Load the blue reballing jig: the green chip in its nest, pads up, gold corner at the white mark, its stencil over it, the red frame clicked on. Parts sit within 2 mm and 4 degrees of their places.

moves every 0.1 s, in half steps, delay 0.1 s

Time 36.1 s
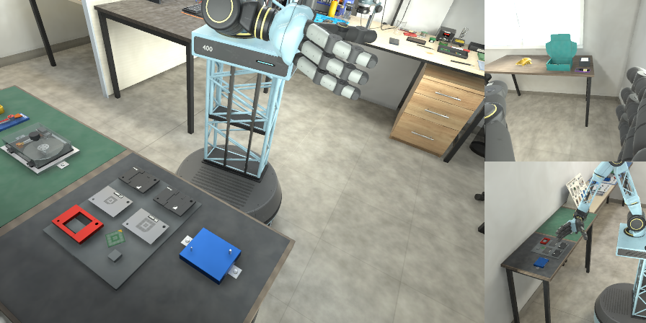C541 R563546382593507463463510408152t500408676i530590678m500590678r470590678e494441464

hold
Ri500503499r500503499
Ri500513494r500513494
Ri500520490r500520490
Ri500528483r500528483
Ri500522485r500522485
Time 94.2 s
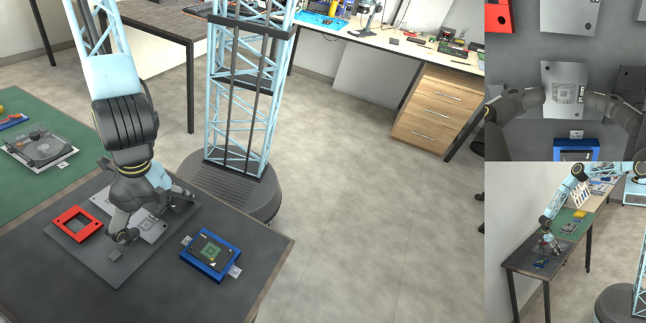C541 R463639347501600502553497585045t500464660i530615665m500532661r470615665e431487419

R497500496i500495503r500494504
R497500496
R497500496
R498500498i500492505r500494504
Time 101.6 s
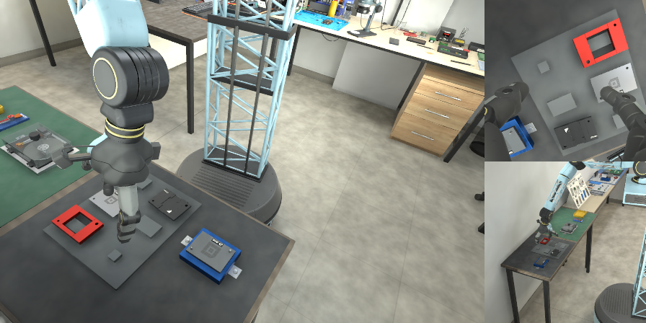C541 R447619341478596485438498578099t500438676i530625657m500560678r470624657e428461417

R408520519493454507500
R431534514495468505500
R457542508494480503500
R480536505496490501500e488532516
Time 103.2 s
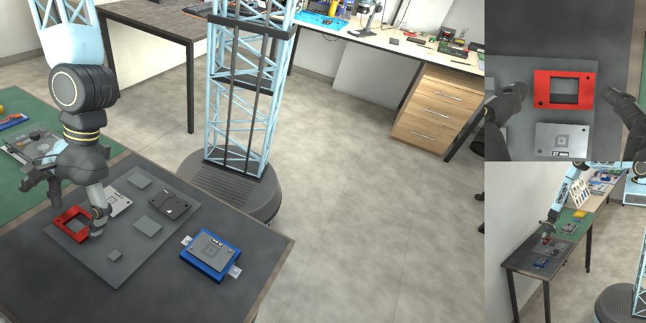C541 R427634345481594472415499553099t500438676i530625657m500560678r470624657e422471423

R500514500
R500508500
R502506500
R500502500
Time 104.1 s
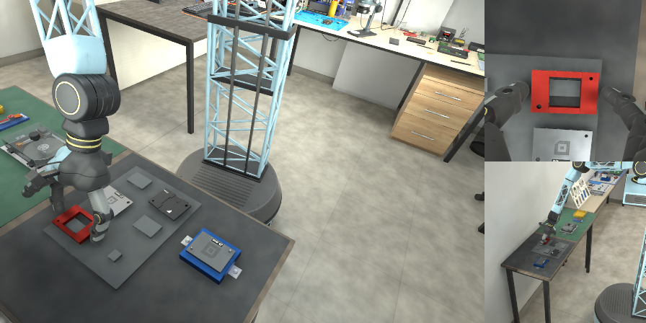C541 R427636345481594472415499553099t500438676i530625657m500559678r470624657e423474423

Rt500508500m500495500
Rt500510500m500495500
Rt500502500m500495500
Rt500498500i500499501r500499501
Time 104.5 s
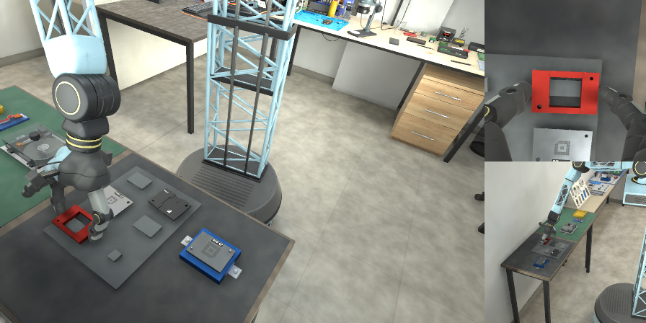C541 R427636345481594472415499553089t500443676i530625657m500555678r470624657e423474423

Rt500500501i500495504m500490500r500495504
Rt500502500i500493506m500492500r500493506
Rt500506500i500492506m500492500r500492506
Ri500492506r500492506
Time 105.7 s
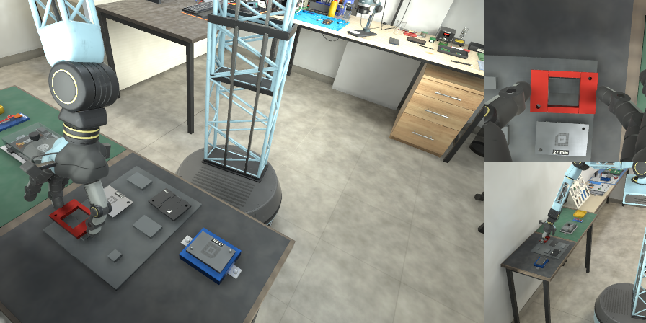C541 R427630345481594472415499553088t500442676i530601673m500553678r470602673e421467423

R500482500
hold
hold
hold
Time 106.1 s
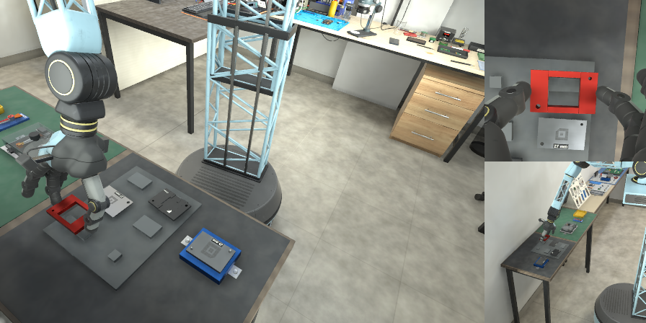C541 R427627345481594472415499553088t500442676i530600673m500553678r470600674e421465423

hold
R506486499
R516474498
R545470492e507482491
R575476487e520486481
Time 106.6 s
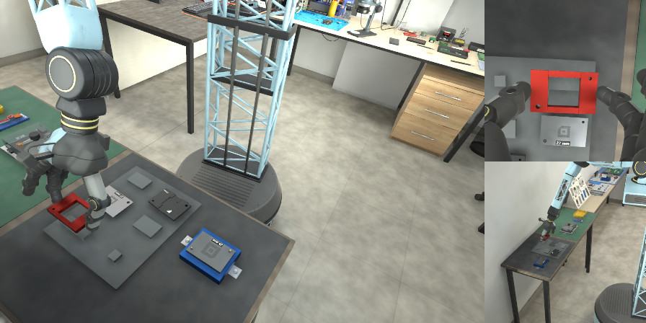C541 R430624345481594472415499553088t500442676i530601673m500553678r470600674e421462423

R596484482e534496469
R605492483e541506464
R607498483e542514466
R607498483e547516463
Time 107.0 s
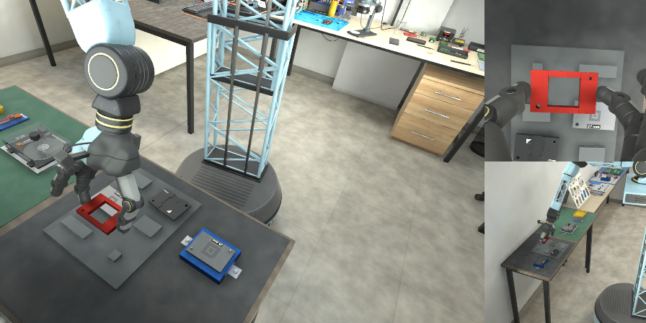C541 R451621341481594472415499553088t500442676i530601673m500553678r470600674e429462416

R607498483e551516462
R606498481e553512464
R607502483e557518464
R607502483e560518465
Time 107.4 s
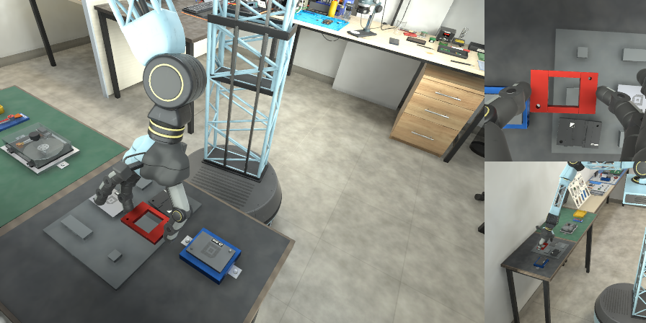C541 R474621337481594472415499553088t500442676i530601673m500553678r470600674e441466408

R601508484e562524467
R594516483500500500500e563528471
R575528489e553538478
R549534491
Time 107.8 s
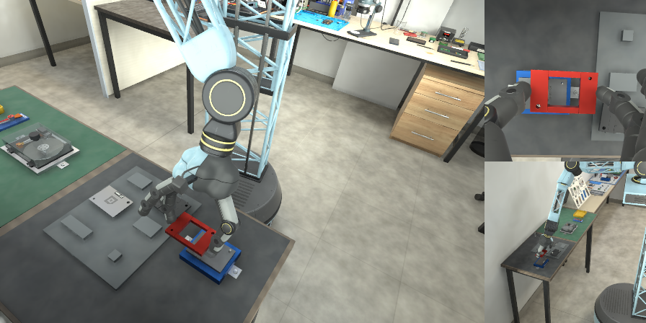C541 R495624333481594472415498553088t500442676i530601673m500553678r470600674e454472401

R524532497
R506522499
R500512502
hold
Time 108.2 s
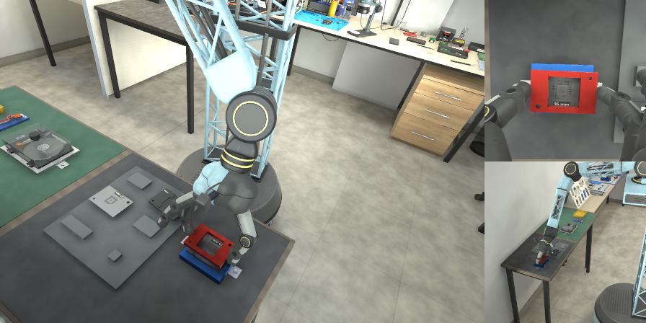C541 R500630332481594472416498554088t500442676i530601673m500553678r470600674e457477401

hold
R502500500
R504504499502498500500
R504504499
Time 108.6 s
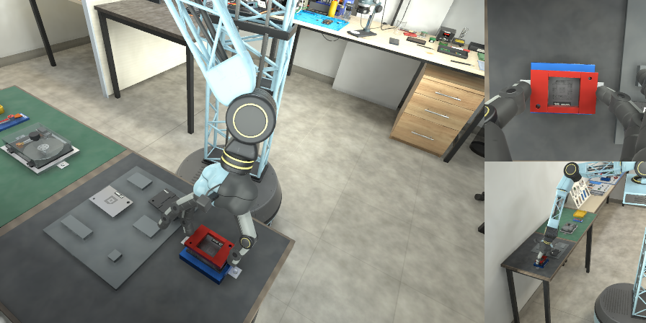C541 R500631332481594472415498553088t500442676i530601673m500553678r470600674e457477401

R502502500
hold
hold
R498502500502500502500
R500504500
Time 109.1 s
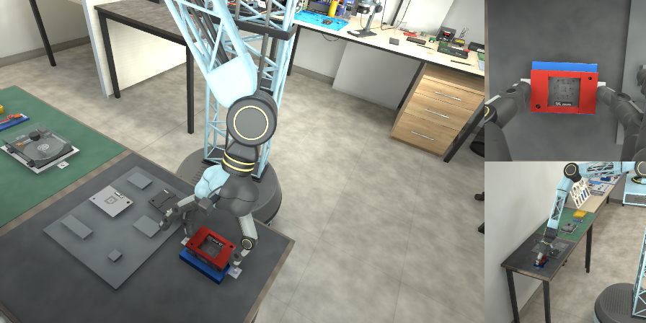C541 R501631332481594473415498553088t500442676i530601673m500553678r470600674e459478400

R500504500
hold
R500502502
R500504502
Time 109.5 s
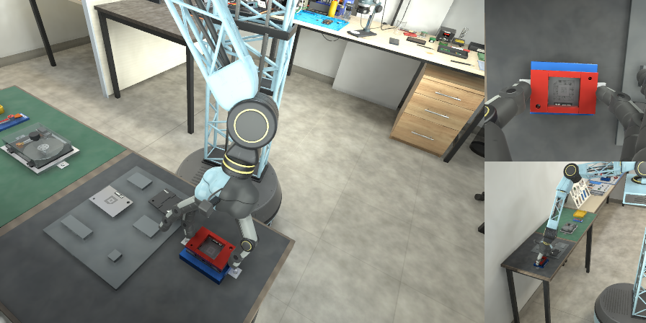C541 R501632332480594474415497553088t500442676i530601673m500553678r470600674e459478400

R500504500
R500504500
R500504500
hold
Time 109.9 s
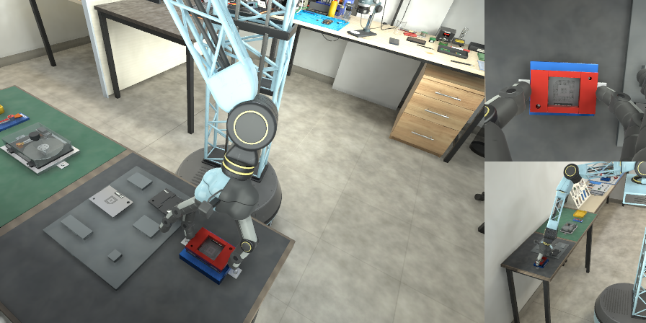C541 R501633332480594474415497553088t500442676i530601673m500553678r470600674e460479400

hold
R500502500
hold
hold
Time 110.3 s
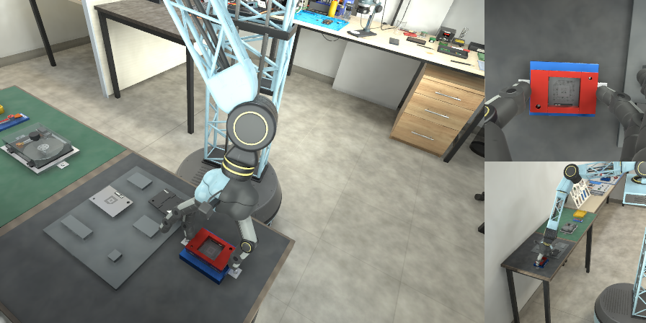C541 R501633332480594474415497553088t500442676i530601673m500553678r470600674e459479400

R500500500t500504500i500500501m500494499
R500496500t500501500m500498500
R498492500t500499500i500499500m500501500
R498486500i500499500
R500482500t500499500m500501500
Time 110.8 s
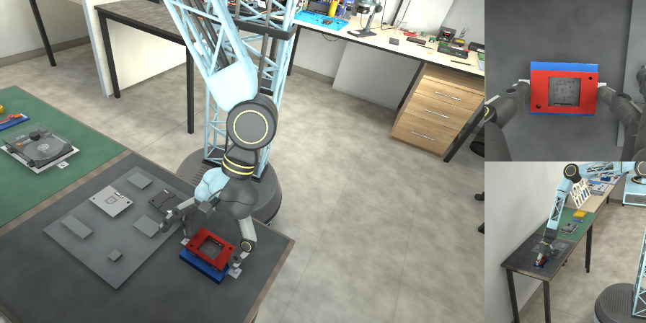C541 R501632332480594474415497553090t500441676i530600673m500554678r470600674e459478400

R500484500t500499500m500501500
R500490500i500511494m500503500r500510494
Ri500515491m500503500r500516490
Ri500515490r500516489
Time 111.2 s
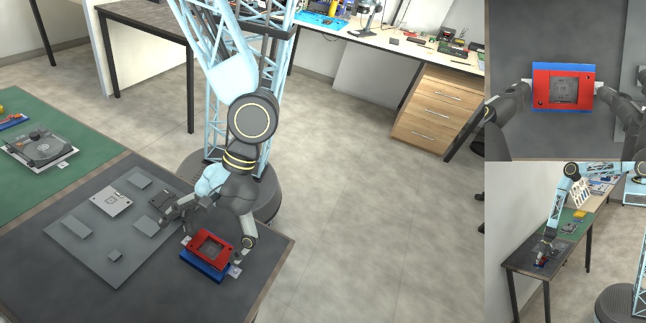C541 R501630332480594474415497553093t500440676i530608669m500556678r470608669e458476400

Ri500513491r500514489
Rt500502500i500512491m500499500r500511491
R500498500t500506500m500495500
R498496500t500509500m500492500
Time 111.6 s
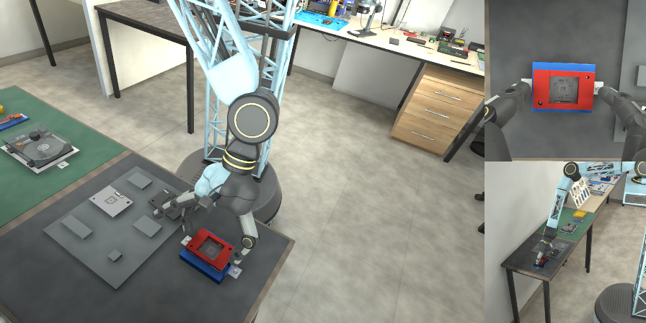C541 R501630332480594474415497553092t500441676i530622659m500556678r470622659e458476400

R498494500t500511498m500489497
Rt500510496m500489493
Rt500504499m500495497
Rt500504495m500497496
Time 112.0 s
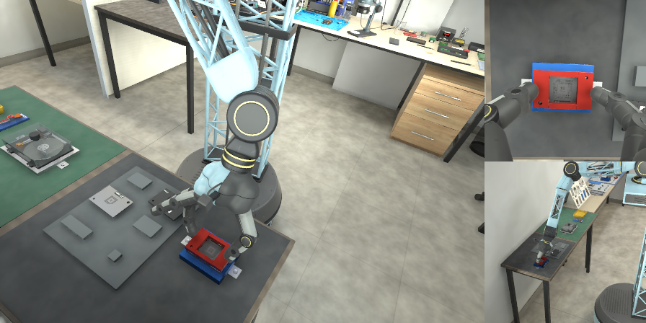C541 R500629332480594474415497553068t500452674i530624657m500543674r470624657e458475400

Rt500504500i500499501m500496500r500499501
Rt500511498i500495504m500484497r500495505
R500504500t500501500i500501500m500499500r500501500
R500506500t500507498i500497502m500491498r500497503
R500506502t500511496i500493506m500486495r500496503
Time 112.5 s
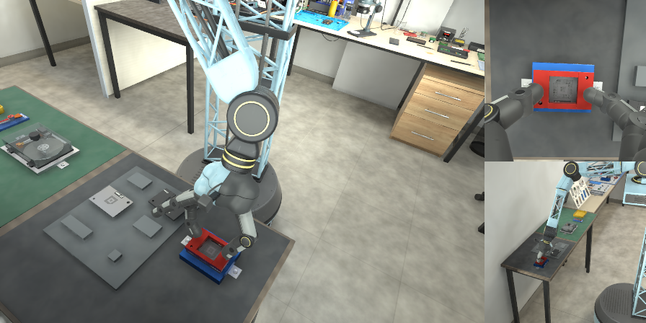C541 R501629332480594474415497553053t500459672i530622659m500535672r470623658e458476400

R500506500t500497498i500502498m500507500r500501498
R500510500m500512501
R500514498t500490500
R500518498t500490500r500503498
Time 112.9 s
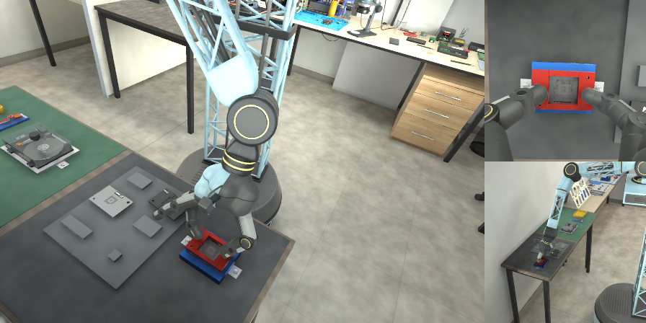C541 R501631332480594474415497553049t500463669i530622659m500536671r470622659e459477400

R500520498t500489501r500501500
R500524498t500488502
R498528498t500487504m500502501
R498530498500500502500
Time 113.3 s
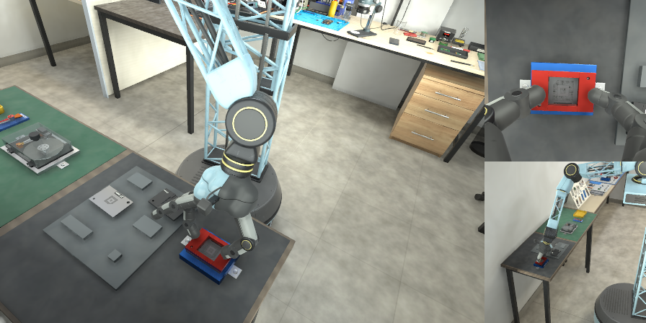C541 R500632332481594473415498553056t500461665i530624657m500541670r470625657e459478400

R498532498t500486505m500502502
Rt500485505
Rt500485506
Rm500502503
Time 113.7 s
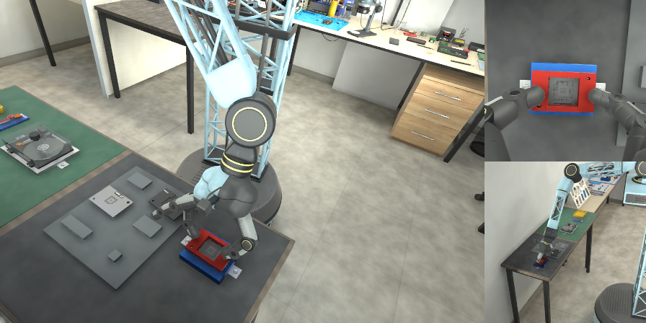C541 R500632332481594473415498553057t500461665i530624657m500541670r470624657e459478400

Rm500503503
R500530498
R500518498t500482510m500508509
R502504500t500478511m500513511
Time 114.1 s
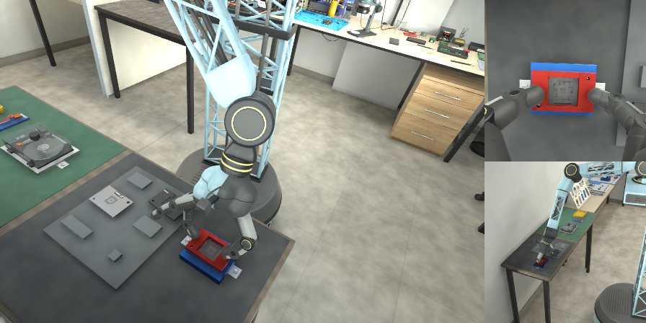C541 R500631332481594473415498553056t500460667i530624657m500540672r470624657e458478400

R502496500t500474510m500520510
R500494498t500472505m500525505
R500494498t500483501m500513499
R500490500t500499499m500502497
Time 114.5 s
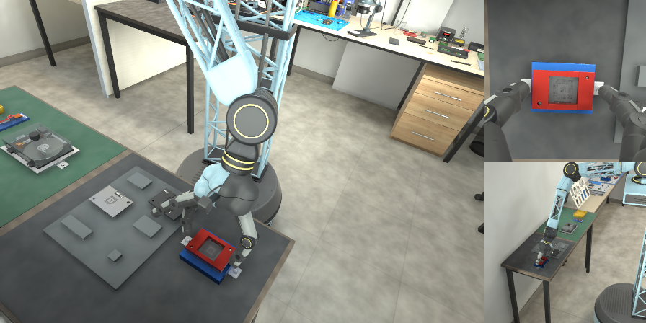C541 R501629332480594473415497553107t500433677i530624657m500563681r470624657e458475400

Rt500506499m500496497
R500502500
R500510500t500504500
R500516502
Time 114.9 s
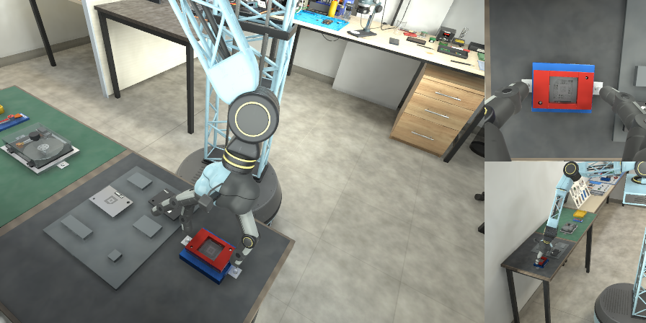C541 R501630332480594473415497553097t500438676i530624657m500559678r470624657e459476400

R500518502
R500516498
R500512498
R500510502
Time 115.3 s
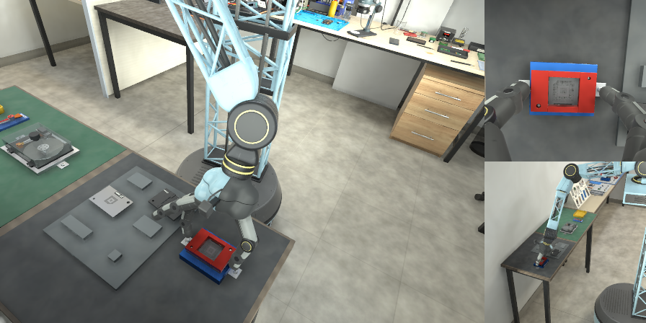C541 R501633332480594474415497553096t500439676i530624657m500559678r470624657e460479400

R500506502
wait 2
Rt500501500m500497500
Rt500503500m500495500
Rm500495500
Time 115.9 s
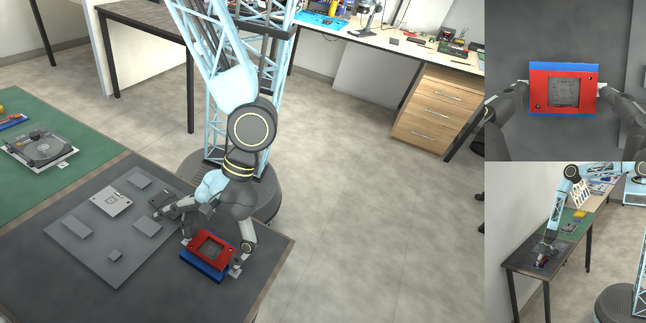C541 R501634332480594473415497553095t500439676i530624657m500557678r470624657e460479400

Rt500504500m500496500
Rt500501500i500500501
Ri500497503m500497500r500497503
Rt500502500i500495505m500496500r500495504
R500498500t500503500i500493506r500495504
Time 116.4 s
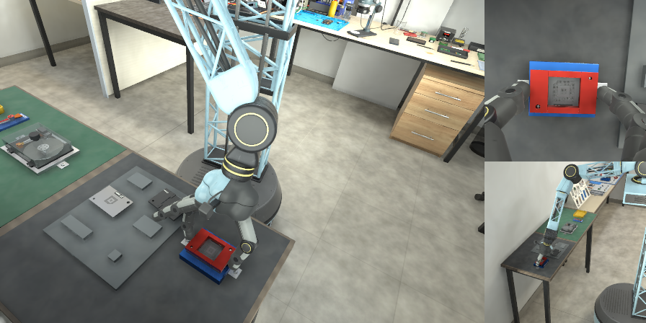C541 R501634332480594473415497553090t500440676i530623658m500554678r470623658e460479400

R500496500i500494505m500496500r500496503
R500494500i500497502r500495504
R500492500i500497502r500494504e492500503
R500492500t500503500i500497502
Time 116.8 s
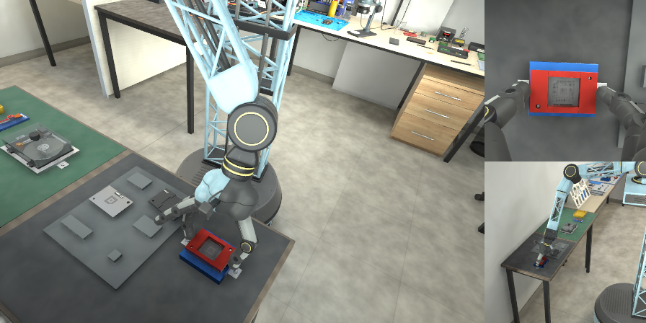C541 R501633332480594473415497553089t500441676i530617663m500553678r470617663e460479400

Ri500496503
R500498500
hold
hold
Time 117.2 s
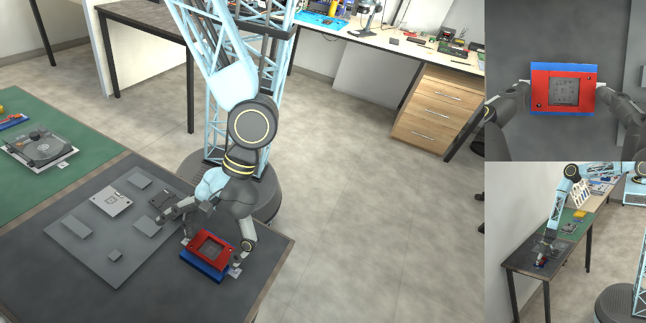C541 R501632332480594473415497553088t500441676i530613666m500553678r470613666e459479400

R500498502t500501500m500498500
R500496502t500499500i500501500m500501500
R500492500
R500484500
R500468502t500497500i500502498m500504500r500503498
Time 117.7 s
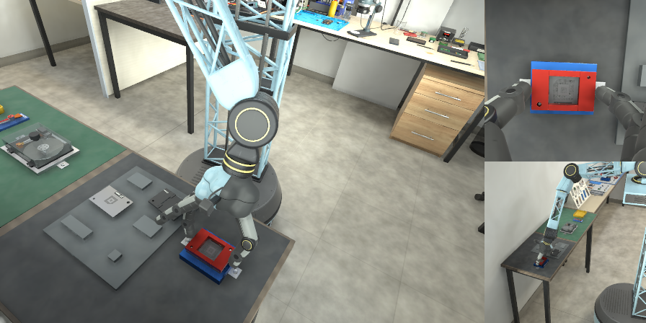C541 R501631332480594473415497553088t500441676i530614666m500553678r470613666e459478400

R498454502t500494500i500505496m500508500r500507495
R499446508t500491500i500507494m500511500r500509493
R500446514t500489500i500508493m500512500r500508494
R501446520496494503500t500488500i500506495m500512500
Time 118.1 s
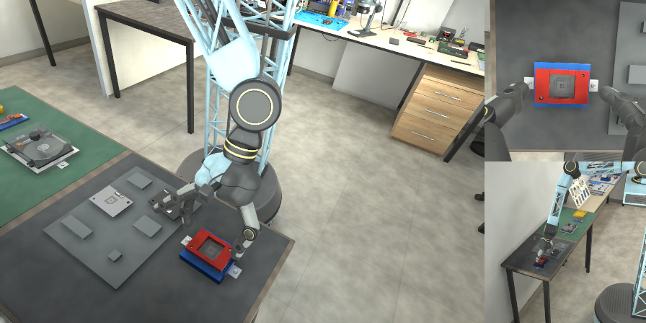C541 R501621334480594473415497553103t500435676i530619662m500562678r470620661e455467400

R500448526491488505500t500490500m500510500r500503498
R501452534487482506500t500494500i500502498r500501499e467460513
R501456538483476506500t500498500e462470518
R500460540479472507500e460476520
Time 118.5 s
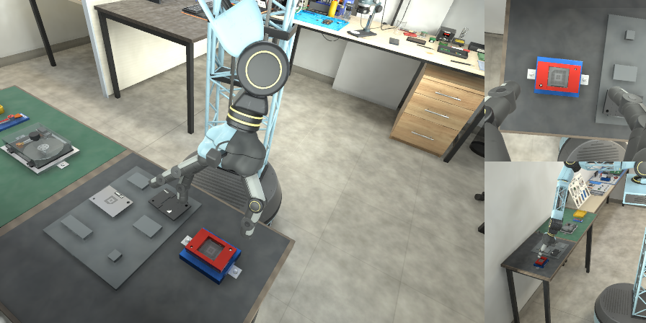C541 R501610340480591464410498544124t500425676i530623658m500573679r470624658e449458402

R500462544479472505500i500504496r500503497e459478522
R499466547479474505500i500505496
R500470544478474503500
R502476540482478503500i500503497
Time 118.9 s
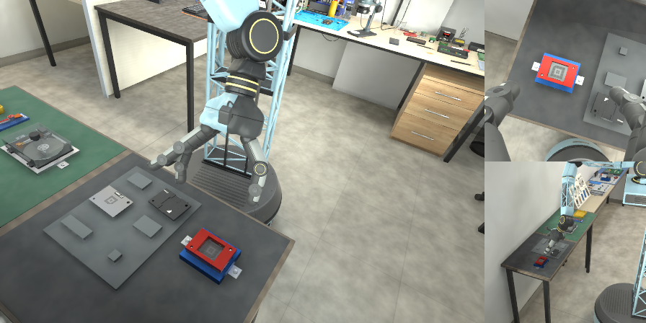C541 R501602348484584448404499527125t500425676i530622659m500573678r470622660e442455406

R499482533486484502500
R499490520490488499500
R500494512494492499500
hold
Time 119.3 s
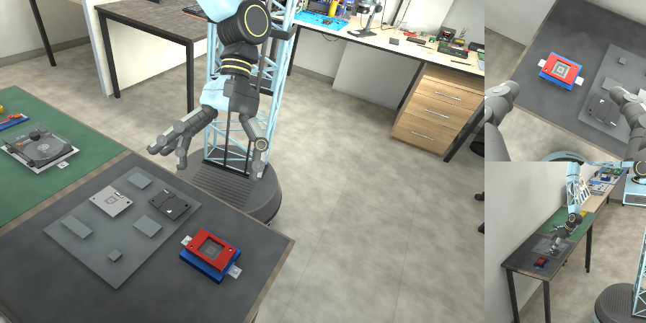C541 R501598355492577437401500513125t500425676i530625657m500573678r470622659e434455411

R500500502498500500500
hold
hold
hold
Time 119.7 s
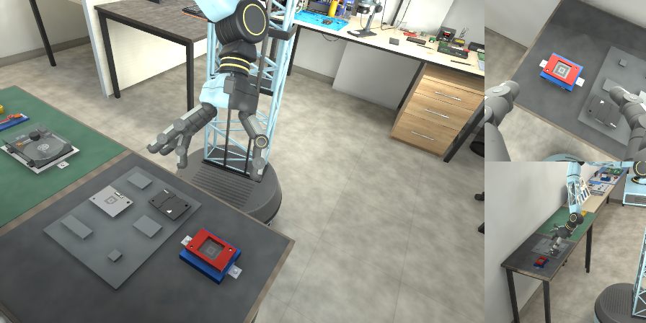C541 R502597355492576436401500512125t500425676i530625656m500573678r470622659e434456411

hold
hold
hold
hold
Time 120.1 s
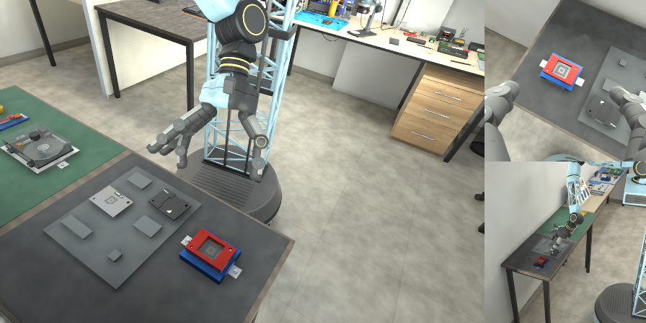C541 R501597355492576436401500512125t500425676i530625656m500573678r470622659e434456411

hold
hold
hold
hold
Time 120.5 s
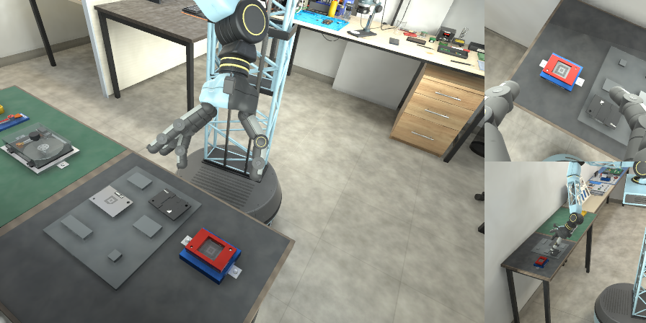C541 R501597355492576436401500512125t500425676i530625656m500573678r470622659e434456411

done
